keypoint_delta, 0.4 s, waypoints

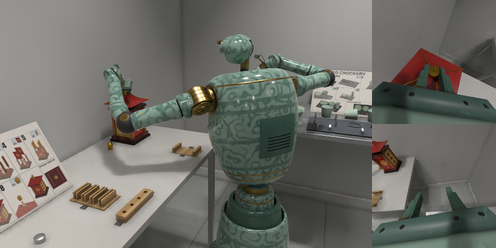R 351 374 1825, -77 57 29, 34 -1 94, 58. L -332 374 1594, 10 57 82, 99 1 -13, 25. Base. Camera 649, -1 33 94, 100 2 0

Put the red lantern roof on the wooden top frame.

R500500500500499500501500500 L500514500475501504524501498 B500500499
